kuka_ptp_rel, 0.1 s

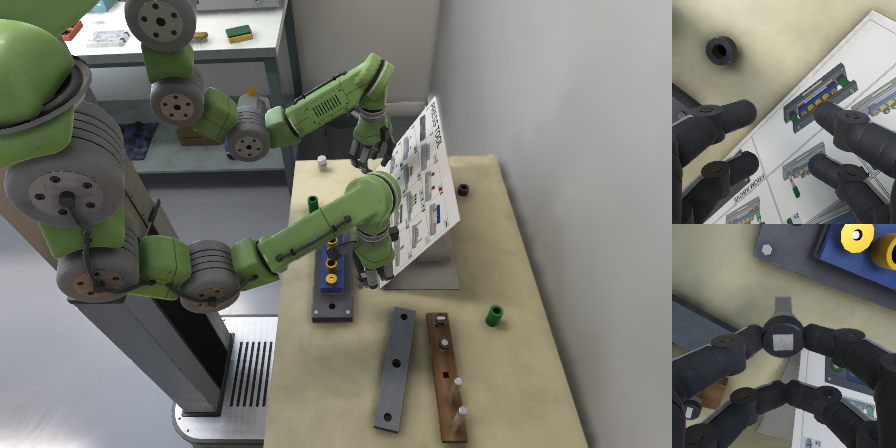R joints -19 -14 47 79 128 143 33, 440 -56 144, 1 6 -100, -38 92 6, 19, tips 19 -17 146, 18 17 146, -18 6 142, -18 -5 142. L joints 12 -9 39 86 115 154 -36, 451 278 150, 0 0 -100, 75 66 0, 33, tips 19 25 147, 18 -24 146, -18 -24 147, -18 24 146. Torso joints 834. Base. Camera 413 -567 927, -5 64 -77, 100 2 -5

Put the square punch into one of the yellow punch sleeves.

R: PTP_REL {A1 -2.16, A2 -1.72, A3 0.94, A4 1.18, A5 1.54, A6 -0.76, A7 -5.60}
R: GRIP(3.6)
L: GRIP(32.9)
